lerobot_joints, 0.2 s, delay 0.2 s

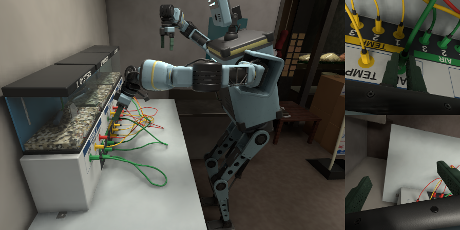R joints 145 51 -90 105 121 -109 36, 401 -257 377, -1 0 -100, -41 91 1, 110. L joints 120 43 -106 86 78 -62 48, 649 282 146, 45 1 -89, -1 100 0, 14. Torso joints 458. Base. Camera 476 1118 545, -8 -90 -42, -100 8 3
{"right_j1.pos": 145.4, "right_j2.pos": 50.7, "right_j3.pos": -90.4, "right_j4.pos": 105.1, "right_j5.pos": 120.5, "right_j6.pos": -109.4, "right_j7.pos": 35.5, "right_grip.pos": 100, "left_j1.pos": 120.2, "left_j2.pos": 43.1, "left_j3.pos": -106.0, "left_j4.pos": 85.9, "left_j5.pos": 77.8, "left_j6.pos": -62.4, "left_j7.pos": 48.3, "left_grip.pos": 13, "t1.pos": 457.5, "forward.pos": 0.0, "left.pos": 0.0, "turn_left.pos": 0.0}

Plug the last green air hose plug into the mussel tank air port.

{"right_j1.pos": 145.0, "right_j2.pos": 50.4, "right_j3.pos": -90.6, "right_j4.pos": 104.5, "right_j5.pos": 120.2, "right_j6.pos": -109.4, "right_j7.pos": 35.0, "right_grip.pos": 100, "left_j1.pos": 118.5, "left_j2.pos": 39.3, "left_j3.pos": -104.9, "left_j4.pos": 77.8, "left_j5.pos": 79.7, "left_j6.pos": -61.4, "left_j7.pos": 43.7, "left_grip.pos": 0, "t1.pos": 457.6, "forward.pos": -0.4, "left.pos": 0.0, "turn_left.pos": 0.0}
